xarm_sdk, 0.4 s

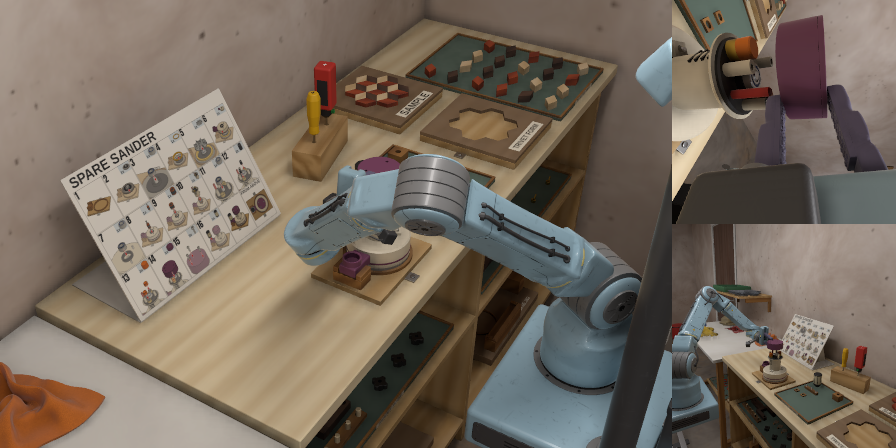R 508 -3 1008, 3 -99 -14, 1 -14 99, 32. Base. Camera -183 1172 1948, 44 -67 -60, -84 -54 -1
arm.set_servo_cartesian([508.4, -3.5, 1007.9, 98.3, 0.1, 2.0])
arm.set_gripper_position(374)
base.move(0.0, 0.0, 0.0)

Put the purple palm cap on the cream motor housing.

arm.set_servo_cartesian([509.4, -6.5, 999.9, 98.2, 0.2, 0.8])
arm.set_gripper_position(0)
